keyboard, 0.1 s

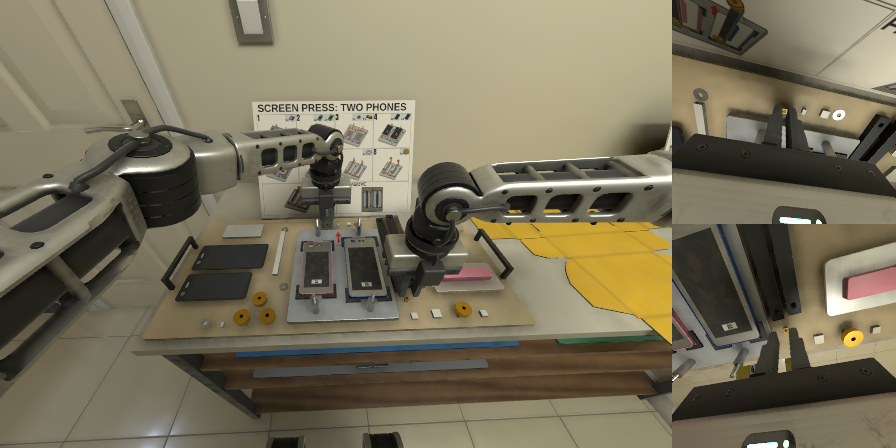R 133 362 229, 0 100 0, 100 0 3, 15. L -22 382 438, 0 100 0, 100 0 4, 7. Base. Camera 1230, 0 66 75, 100 0 0

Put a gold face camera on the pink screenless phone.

L> r6
